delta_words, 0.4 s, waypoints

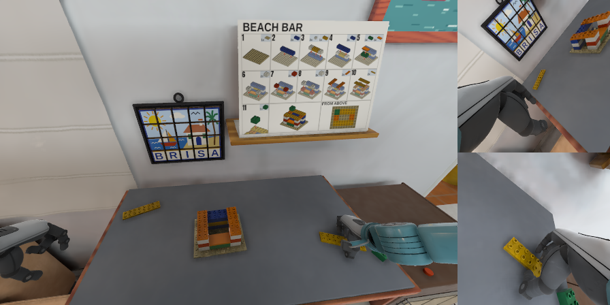R 360 535 285, 0 100 0, 23 0 97, 28, tips 16 17 107, 16 76 108, 6 44 74. L -388 394 172, 0 100 0, -15 0 -99, 26, tips 15 -18 124, 15 -75 125, 7 -44 74. Base. Head -16 34. Camera 547, 0 56 83, 100 0 0

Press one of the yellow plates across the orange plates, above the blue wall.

R left 1 down 8 near 1 close 1t500500500i500500500m500500500 L open 1t500501500i500500500m500500500 B500500500 E500500
